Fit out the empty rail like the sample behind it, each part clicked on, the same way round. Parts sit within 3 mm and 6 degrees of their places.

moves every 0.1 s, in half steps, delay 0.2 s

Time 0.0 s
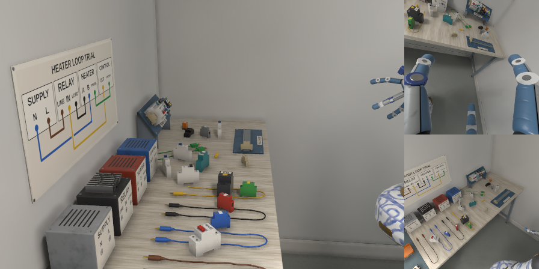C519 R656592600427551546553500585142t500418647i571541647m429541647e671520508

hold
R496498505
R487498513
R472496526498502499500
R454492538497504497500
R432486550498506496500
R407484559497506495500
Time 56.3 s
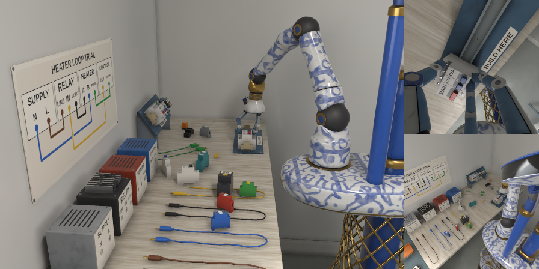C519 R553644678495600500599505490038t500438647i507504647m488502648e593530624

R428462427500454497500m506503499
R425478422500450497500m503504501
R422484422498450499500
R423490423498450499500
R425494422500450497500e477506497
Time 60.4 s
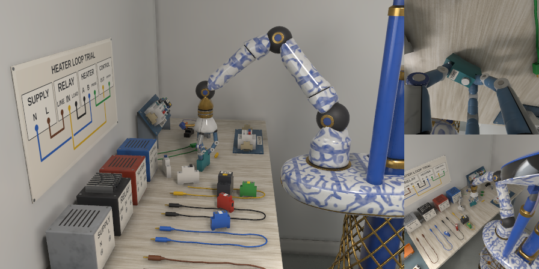C519 R499649621500600500540500592028t500452647i505507643m494507643e566539617

R546430555500532500500
R562436573500542500500
R567450579500546500500
R569462583500546497500
R570468585500548497500e542484505
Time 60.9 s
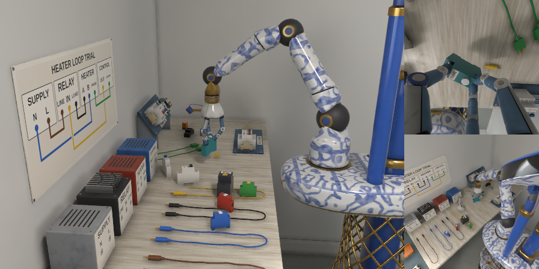C519 R509634634499600500561501579028t500452647i505507643m494507643e579530615

R572474586501548498500e539488508
R574480587501548498500
R572484586500548500500
R572486586500550500500
R572488586501550498500
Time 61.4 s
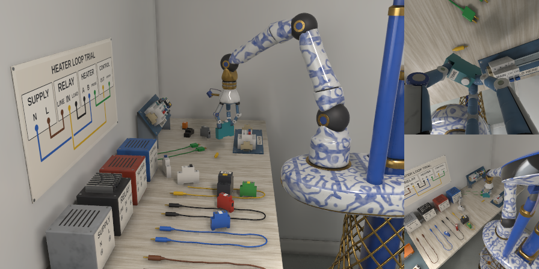C519 R527627656500600500589500546028t500452647i505507643m494507643e589527617

R572492586501548498500
R572498586501548498500
R570510582501546498500
R552546560501536498500
R530576537500522500500
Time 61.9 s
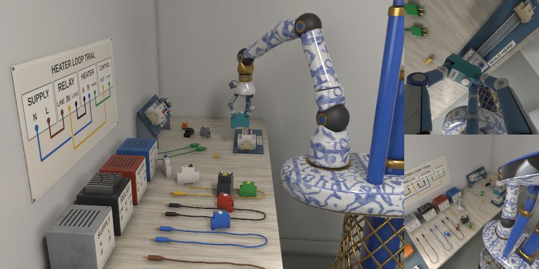C519 R546625679500600500600500503028t500452647i505507643m494507643e592529622

R513576516e493522538
R503552505e496514525
R501526498e497506510
Re499502502
R498500499
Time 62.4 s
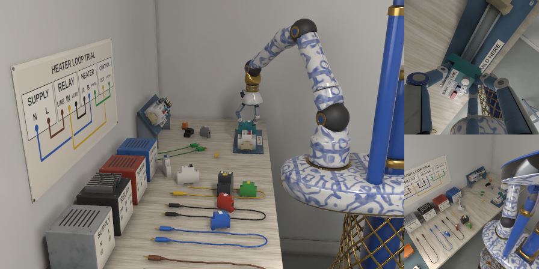C519 R552641686500600499599500489028t500452647i505507643m494507643e590534630

hold
hold
hold
R501510493500500503500
R500520487501500506500
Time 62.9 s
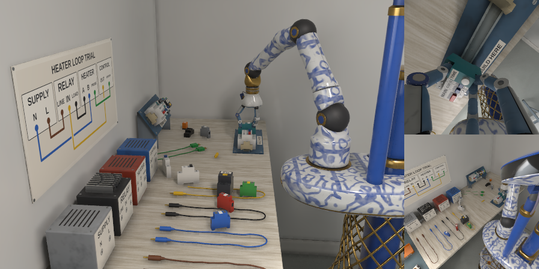C519 R552641686500600499599500489028t500452647i505507643m494507643e590534630

R500528487501500506500
R502530491502500504500
R501532496500500503500
R500528497
R500530497
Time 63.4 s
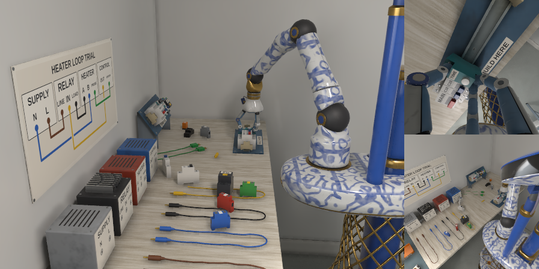C519 R552647684496600500599504489027t500452647i505507643m495507642e590534631

R498534499
R497534500
R497530500
R496502505498500499500
hold
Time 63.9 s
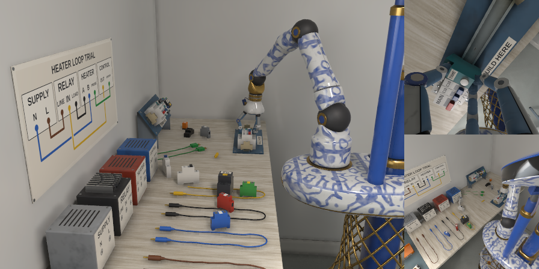C519 R552648683493600501599507490027t500451647i505506642m495506642e591534631

hold
hold
hold
R497502503
R499502502
R500500500
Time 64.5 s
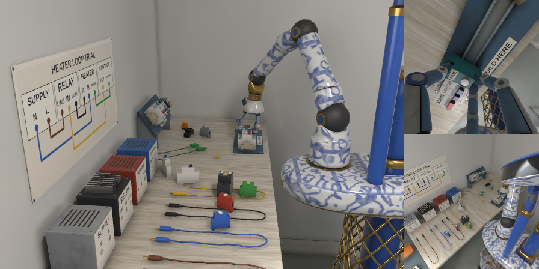C519 R552648683493600500599507490028t500452647i505507642m494507642e591534631

hold
R500496500501500496500
R499494502499502494500
R499494502499502494500
R499494502500500497500
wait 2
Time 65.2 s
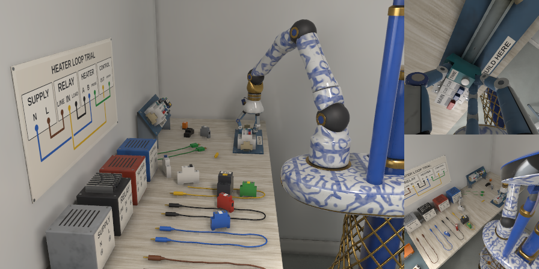C519 R552647683496600500599504489027t500452647i505507643m495507643e590534631

Rt500494500i498494501m503494501
Rt500480499i500496503m500496503
Rt500471496i501497503m499497503
Rt500476496m500497502
Rt500498500i501496501m500495501
Rt500510502i502493500m501493500
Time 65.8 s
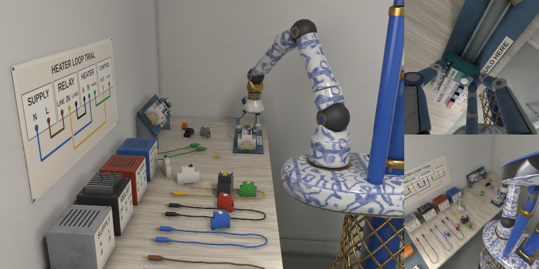C519 R552647684497600500599504489044t500428645i506506647m493506647e590534631

Rt500512502i502491499m501491498
Rt500507501i501490498m500490497
Ri501490496m500490495
Rm500491495
hold
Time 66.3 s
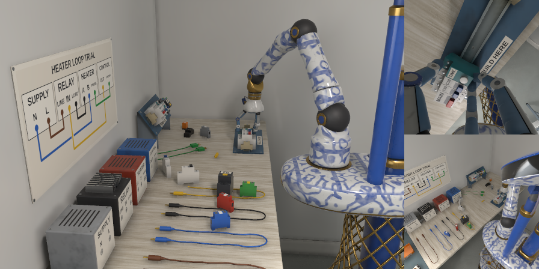C519 R553647683497600500599503489037t500436647i507503647m493503647e590534631

hold
R500488500
R505476491
R501460454
R491450416500502500500i497506502m502506503
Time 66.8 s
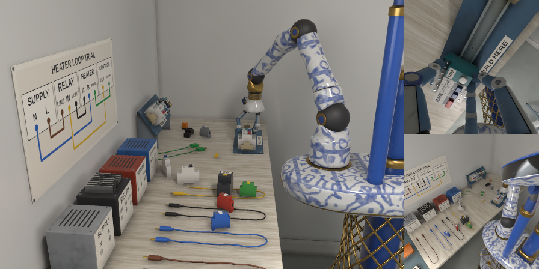C519 R553646683497600500599503489037t500437647i508501646m492501645e591533629

R485456388i494512502m502512505
R484468379498502499500t500501500i497508502m500508503
R486478376i499500499m500500499
R486484373498502499500t500501500i500496499m500496498
R486488373t500501500i500497499
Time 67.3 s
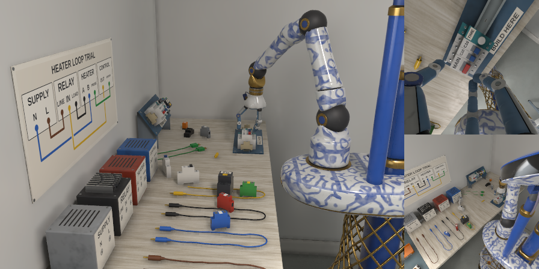C519 R551635656497600501599503488039t500437647i507507648m493507648e596523608

R485490375497502497500
R485494375
R485496375498502499500
R486496373498502499500
R487496379
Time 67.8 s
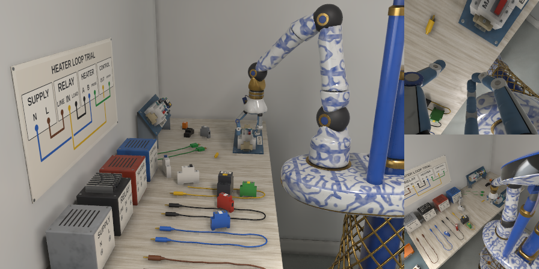C519 R548633628498600501599502487037t500438647i507504647m492504647e603519592

R490500407
R494500437497502500500
R495500455e501498480
R495500458e495500468
R495500458e493502464
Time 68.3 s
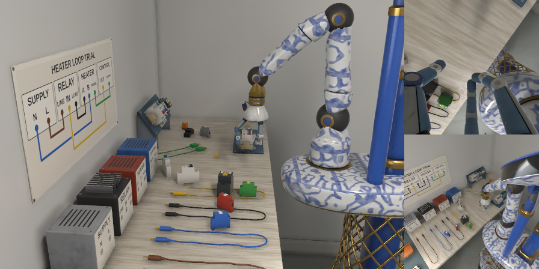C519 R545633603499600501599502485037t500438647i507504647m492504647e607519585

R494500449e497504456
R490502420497500500500e497510431
R487504392498502499500e496520402
R485508378e499528386
R486512376498502499500e504538383
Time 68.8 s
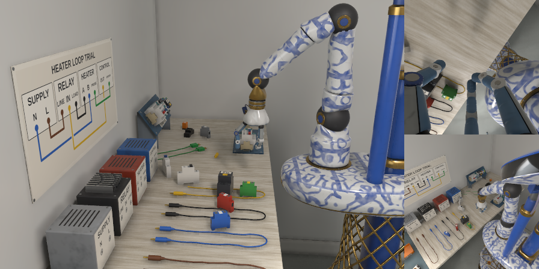C519 R544633588499600501599501484037t500438647i507504647m492504647e606521568

R486518376e508554375
R488524388e509566377
R490530423e503558407
R494528462e497540443
R497516488e496520476
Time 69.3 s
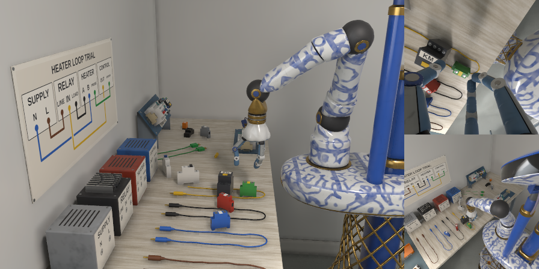C519 R541638558501600502599500483037t500438647i507504647m492504647e608535537

R501504496497500500500
hold
hold
Rt500506500
hold
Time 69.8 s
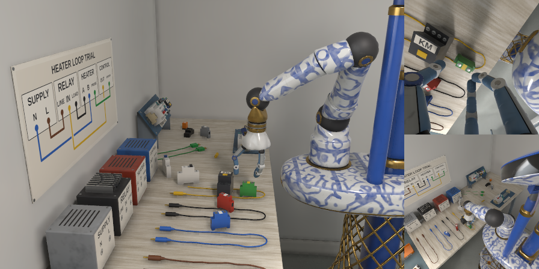C519 R541642555501600501599499483037t500438647i507504647m492504647e607538535

hold
hold
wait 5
R503508500500502500500e498508490
R504520501e497516482
R506532499499502502500e493524474
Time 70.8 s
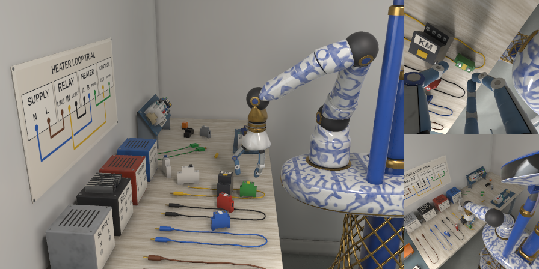C519 R541642555501600500599500483033t500444647i507504647m492504647e607538534

R504540498499502502500e486522476
R503536500e483514486
R502528501
R500514500
hold
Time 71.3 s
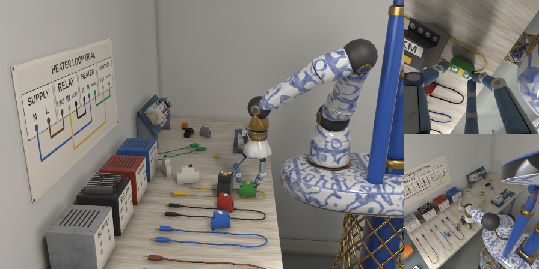C519 R542650555500600500598500481033t500444647i507504647m492504647e604543529

hold
hold
Rt500519500i490494491m511494491
hold
Rt500516500i490494491m511495491
Rt500522497i489494490m511494490
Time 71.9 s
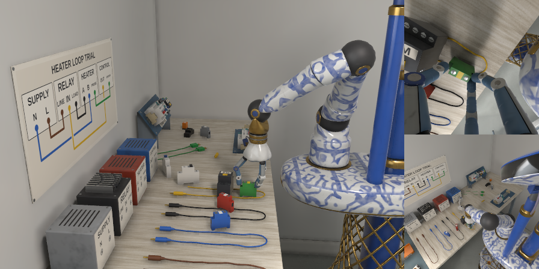C519 R542651555500600500598500481025t500451647i506503645m494503645e604543529

Rt500524497i488493490m511493490
Rt500523496
hold
Ri485487487m517486485
Ri483484484m518485484
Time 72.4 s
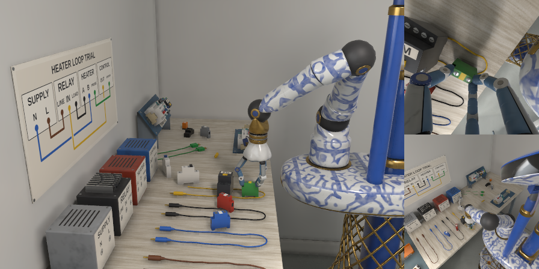C519 R542651555500600500598500481025t500456648i505507643m494507643e604543529

hold
Ri483485484
hold
R500498500
R500490503498494499500
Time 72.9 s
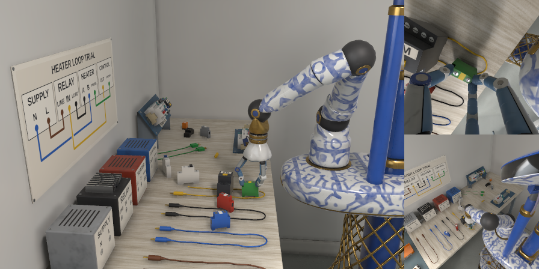C519 R542651555500600500598500481024t500455648i505506643m494506643e604543529

R501480506500484500500
R500470516500464500500
R501466524500444500500
R500466538500432500500
R501470550500430500500
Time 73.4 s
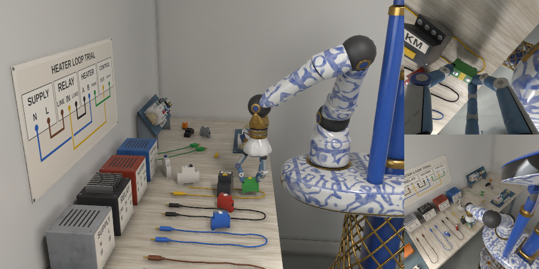C519 R542646558500600499600500505024t500455648i505506643m494506643e605538535

R502474561500432500500
R502476568501434498500e491458575
R502476574503436500500e492462581
R503478579502436501500e495466580
R504480585502438501500e493472582
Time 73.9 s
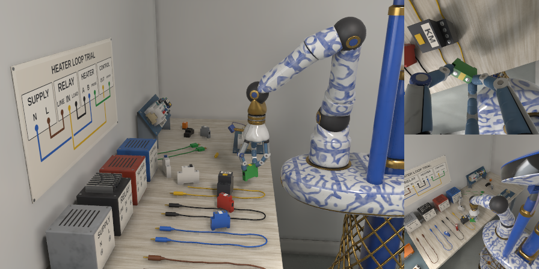C519 R542639574500600499578500562024t500455648i505506643m494506643e603526554

R503482589501438498500
R503482592501440498500
R503482595503442500500
R504484598502444501500
R502486599502446501500
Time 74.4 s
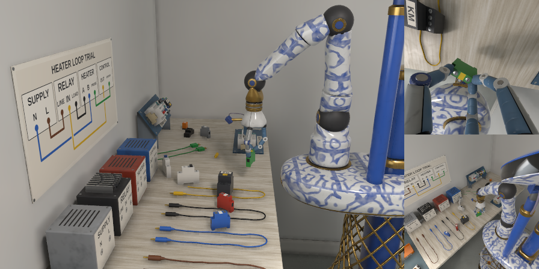C519 R543633599500600499529501596024t500455648i505505643m494506643e602520576

R503486602501446498500
R503486605503446500500
R503488608503448500500
R503488608503450500500e517514593
R503488608501450498500
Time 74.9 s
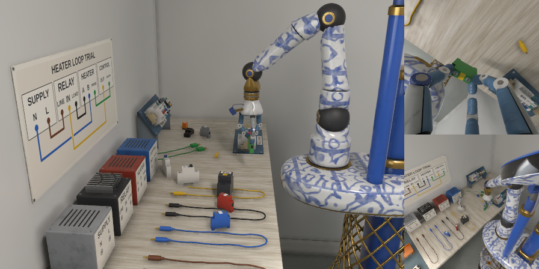C519 R543631623500600499485501599024t500455648i505505643m494506643e604520599

R504490611501452498500
R504492611503452500500
R502492612503454500500
R502490612501454498500e516538582
R502492612501454498500e516544582
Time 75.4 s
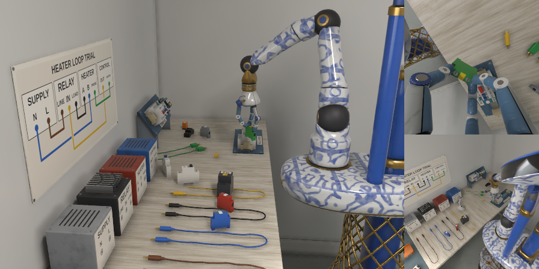C519 R544628652501600499444501583024t500455648i505505643m494505643e608527623

R503494615502456501500e513548577
R504494613502456501500e508550570
R503494615501458498500e502554568
R503496615501458498500e494558565
R501498614503458500500e488560560
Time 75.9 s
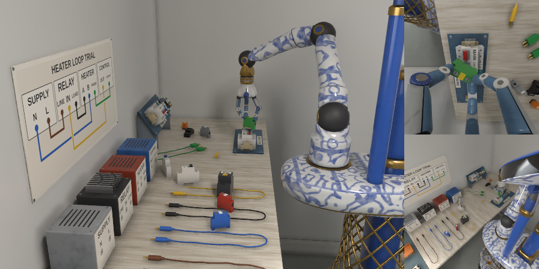C519 R545627682501600499416501554024t500455648i505505643m494505643e611540643

R503498615503458500500e483562556
R501500617503460500500e472568554
R501510611502462501500
R499542581502472501500
R500572548503484500500
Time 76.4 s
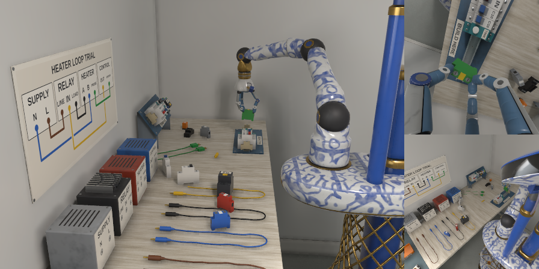C519 R545628711501600500402501520024t500455648i505505643m494505643e606558659

R499570520503492500500
R498548506
R498520499
R498506499
hold
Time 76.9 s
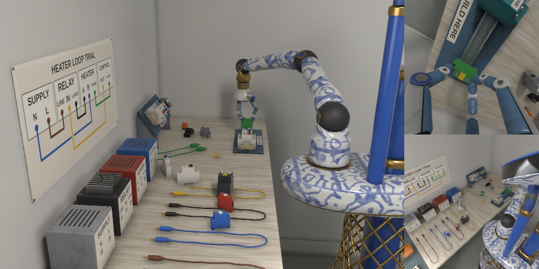C519 R545642718501600500401501512024t500455648i505505643m494505643e603566663

hold
R500498500
hold
hold
R500496500
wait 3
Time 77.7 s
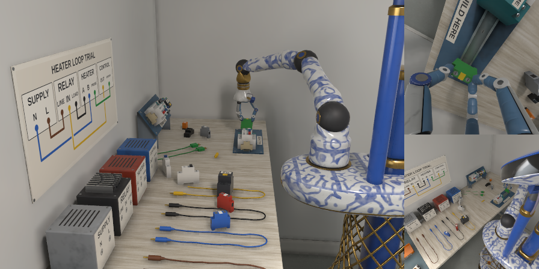C519 R545642718501600501401501512024t500455648i505505643m494505643e604566663

R501510506499500494500
R501522511498500490500
R500530513496500489500
R500532510498498490500
R502532504e490526510
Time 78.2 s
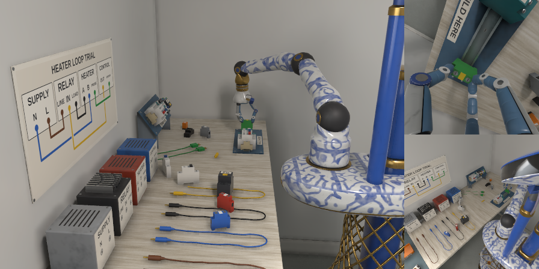C519 R545646720506600499401506512024t500455648i505505643m494505643e599570664

R500530500
R503530500
R502534501
R503534500
R504530498
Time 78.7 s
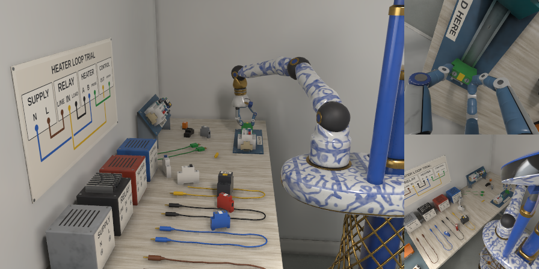C519 R545650721509600499401509511024t500453648i505504641m494504641e597573665

R504518498
R503506500
R503498500
R503492500
R501490498
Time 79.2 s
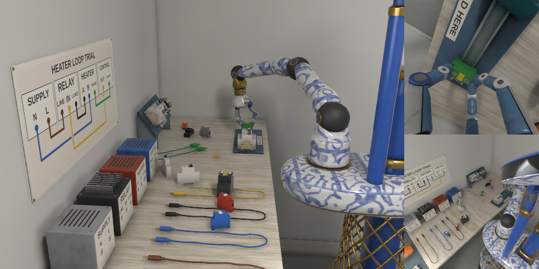C519 R545649721509600499401509511024t500454648i505505641m494505642e597573665

R501492498
hold
hold
Rt500487500i499496503m502496503
Rt500474497i501498504m500498504
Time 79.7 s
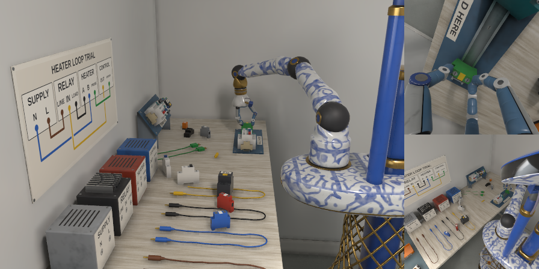C519 R546649721508600499401508511024t500454648i505505642m494505642e598573665

Rt500464493i501499503m500499503
Rt500485496i501499501
Rt500507501
Rt500516504i501498501m501498500
Rt500512502i501497500m501497499
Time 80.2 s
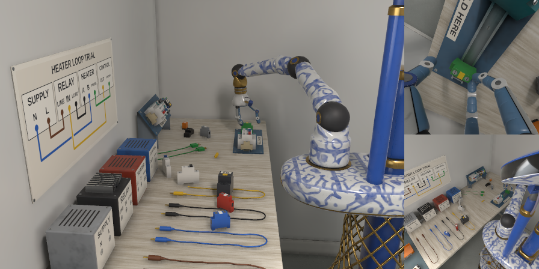C519 R545648720508600499401508511043t500428645i507505647m493505647e598572665

Rt500506501i500496500m501496499
Rt500503500i500495499
Rm501495498
hold
hold
R500490497
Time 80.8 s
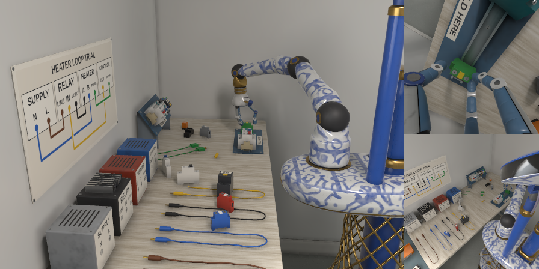C519 R545648720508600499401508511033t500441647i507503647m493503646e597572665

R492476488
R485464452500498500500
R480460413499496502500i499503500m501503501e531436474
R479466388499496502500t500502500m500504501e536430468
R477474382499494502500i499503500e528436466
R477482379499494502500t500502500e519442464
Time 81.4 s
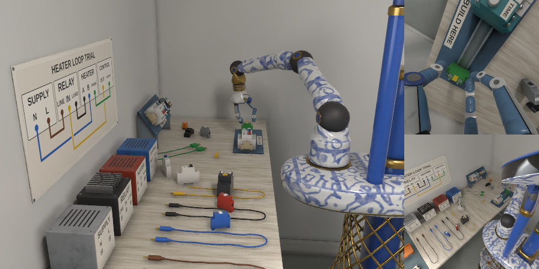C519 R542641708507600499401507509033t500441647i508502647m493502646e602561660

R475486378499494502500e512448463
R475488378499494502500e504452463
R475490378496494502500e499456463
R475490378496494502500e494460462
R475490378499494502500e489464463
